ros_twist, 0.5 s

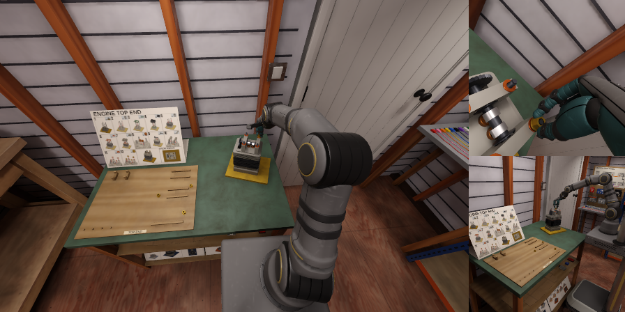R 581 4 229, -1 0 -100, 100 -3 -1, 0, tips 4 33 105, 20 46 105, 6 38 59. Base. Camera 17 154 746, 65 -4 -76, -6 -100 0

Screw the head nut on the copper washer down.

twist: {linear: {x: 0.000, y: 0.000, z: 0.000}, angular: {x: 0.00, y: 0.00, z: 0.00}}
gripper: {position: 0.000}
thumb: {thumb_x: 0.005, thumb_y: 0.002, thumb_z: -0.003}
index: {index_x: -0.005, index_y: 0.003, index_z: 0.000}
middle: {middle_x: 0.000, middle_y: 0.000, middle_z: 0.000}
cmd_vel: {linear: {x: 0.000, y: 0.000}, angular: {z: 0.000}}
